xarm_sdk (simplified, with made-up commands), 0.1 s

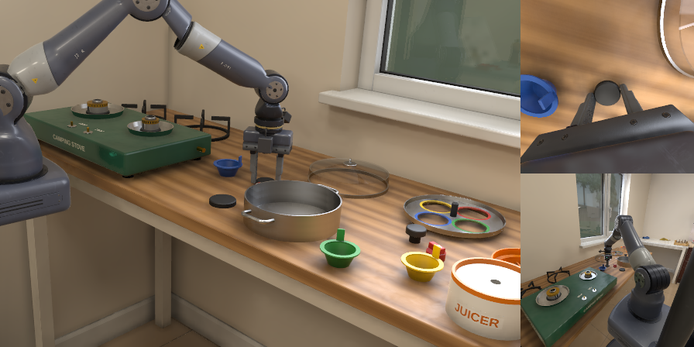R 561 -292 864, 0 0 -100, 59 -81 0, 46. Base. Camera -388 -1279 1350, 65 69 -33, 74 -67 5
arm.set_servo_cartesian([560.7, -291.7, 864.4, 179.8, 0.0, 36.4])
arm.set_gripper_position(352)
base.move(0.0, 0.0, 0.0)

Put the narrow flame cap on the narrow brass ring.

arm.set_servo_cartesian([560.6, -291.7, 868.4, 179.8, 0.0, 36.4])
arm.set_gripper_position(259)
